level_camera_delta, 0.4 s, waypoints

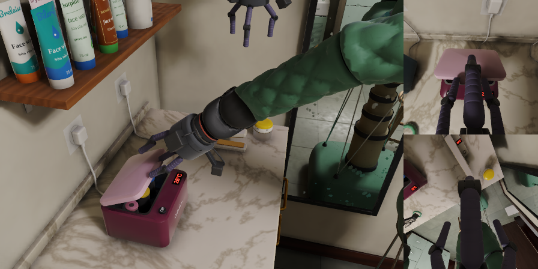R 124 313 885, 0 100 0, 26 0 97, 102. L -106 484 596, -73 66 19, -10 -37 92, 53. Camera 677, 0 57 82, 100 0 0

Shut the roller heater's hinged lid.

R500500500500500500500 L517545496499500494496
